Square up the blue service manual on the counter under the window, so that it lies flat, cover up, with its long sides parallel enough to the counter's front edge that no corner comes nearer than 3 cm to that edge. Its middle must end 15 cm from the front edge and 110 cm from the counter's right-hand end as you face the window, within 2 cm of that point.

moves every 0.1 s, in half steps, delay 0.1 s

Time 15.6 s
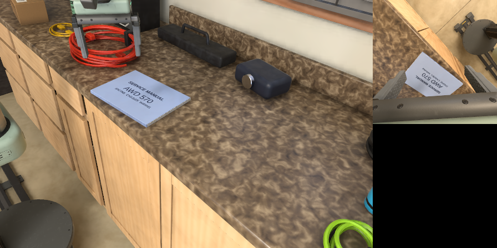C538 R461580413504600505400504492110e371531432

hold
R500500502500494498500
R502500508500486492500
R505500514497474486500
R505502518493462482500
R507506522491452480500
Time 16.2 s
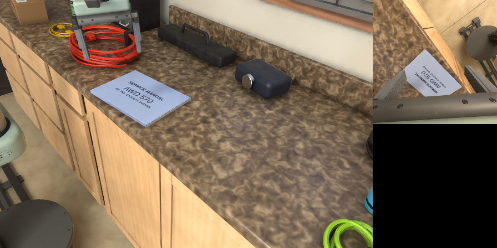C538 R462580416512599504405513472110e367530434

R507510524489444477500
R507514524487442477500
R507516524483442477500
R509518522481440479500
R505520520477440481500
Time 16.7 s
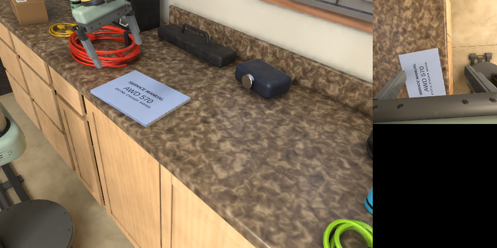C538 R464584423532595502439522424110e356528436

R505522518475440481500
R505522518475440483500
R505522516475446487500
R503520514478454491500
R501514510482466493500
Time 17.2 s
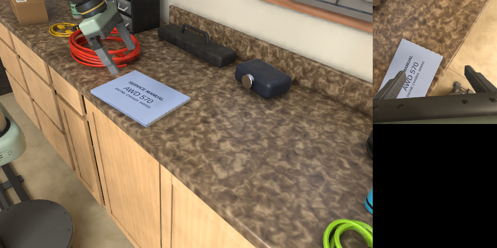C538 R465590427544590501489506401110e350527438

R500510506488476497500
R502506502494486500500
R502504500498494500500
hold
hold
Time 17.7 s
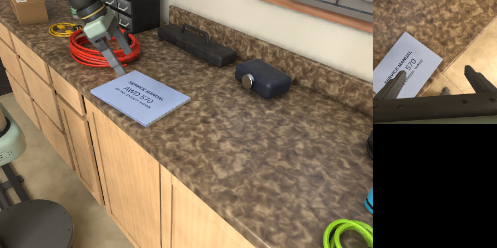C538 R466592428545589501502500400110e350527438

R500502504
R501512522500500502500
R504524542500500504500
R507540560498500508500
R508552570498500508500
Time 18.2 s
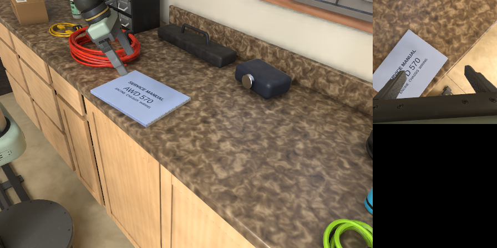C538 R466595434543590501502500400110e351527439

R510562572500500508500
R507566566500500508500
R507572560500500508500
R507574558500500506500
R507578552500500504500
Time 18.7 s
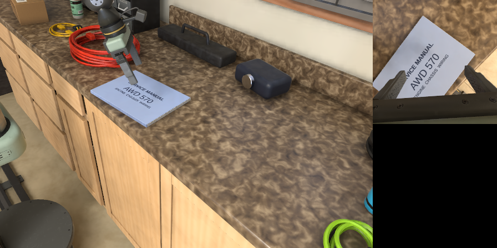C538 R469616454536593501502500400110e364529441

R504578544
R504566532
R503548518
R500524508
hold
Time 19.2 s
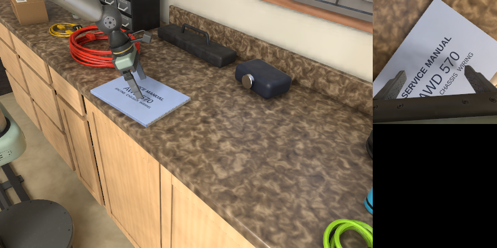C538 R470631462535594501502500400110e373532443

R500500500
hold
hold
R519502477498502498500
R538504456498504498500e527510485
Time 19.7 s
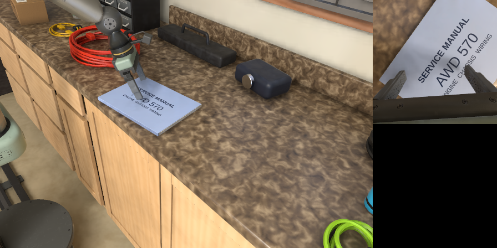C538 R472632460536593500501499400110e374532443

R540508456498504498500
R532508464
R517504481
hold
hold
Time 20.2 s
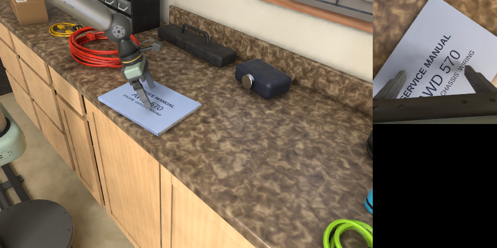C538 R478633452536593498500498400110e379534440

hold
R502506500
R502512500
R500520500
R500522500500502498500
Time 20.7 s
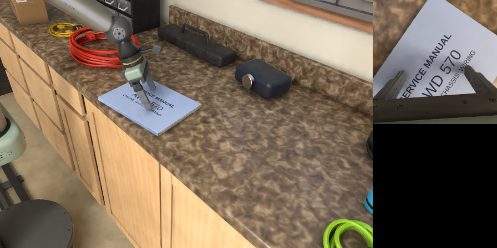C538 R479635452537593498500498400110e380535440

R508520492
R519520483
R536520468496502500500
R548520453496504498500
R557520441496506496500
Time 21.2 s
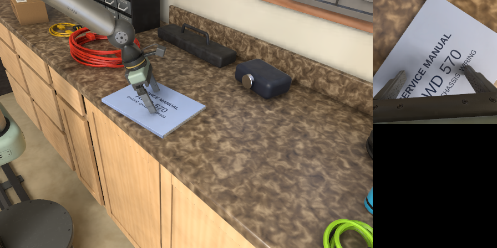C538 R484635448539592499499500400110e384536438

R565520433496506496500
R568520430496506496500
R570520430496506496500
R570520430496506496500
R570520430496506496500
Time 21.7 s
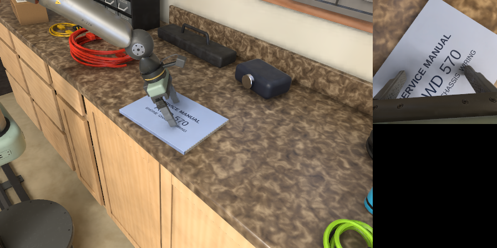C538 R502635431543590498495500400110e395543432

R568520430496506496500
R568520430496506496500
R568520430496506494500
R568520430496506494500
R568520430496506496500e548556469
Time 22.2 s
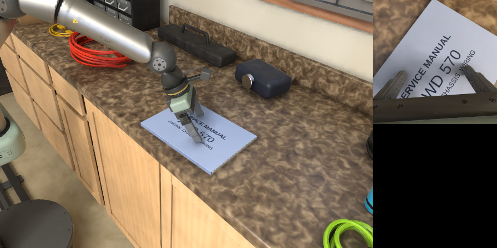C538 R520635414548588496491500400110e407554424

R568520430496506496500
R568520430496506496500
R569520432496506496500
R561520439496504496500
R551520449496504496500
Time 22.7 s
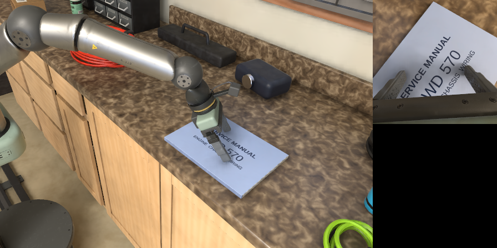C538 R537635398552585494488500401110e419571416

R538520460
R527520473496504500500
R515520481
R507520490496502500500
hold
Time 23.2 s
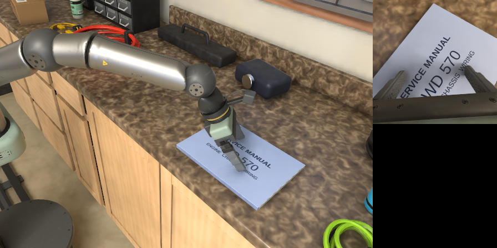C538 R543635393553584493486500401110e423579415

hold
R502500494
R498478494496502504500
R486440499498502504500
R470412506500502504500
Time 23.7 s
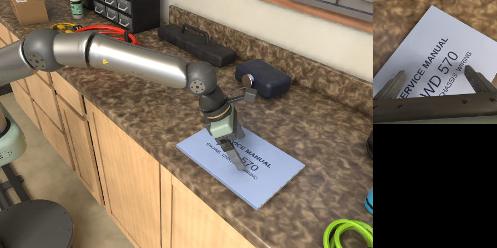C538 R542632392552585492486499401110e423579415

R450414511500502506500
R437426513502502506500
R427434516502504504500
R421446518502502504500
R429462518502502506500
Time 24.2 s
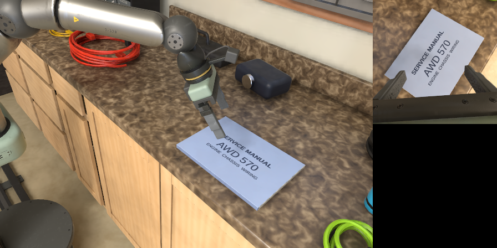C538 R524609396548587492483500401110e407555418

R443474513
R468488508
hold
hold
hold
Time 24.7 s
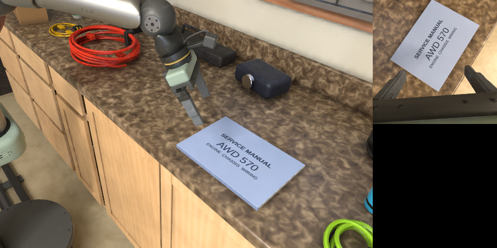C538 R516605398546588492483500402110e400549420

hold
hold
hold
hold
hold
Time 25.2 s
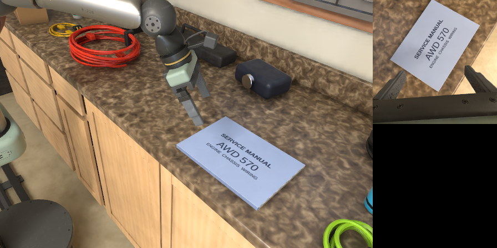C538 R516605398546588492483500402110e400549420

hold
hold
hold
hold
hold
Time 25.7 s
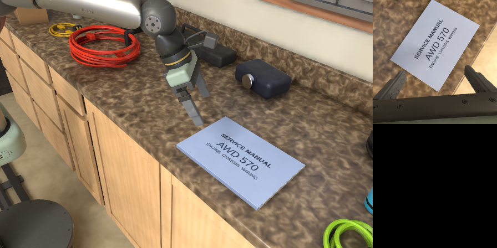C538 R516605398546588492483500402110e400549420

done
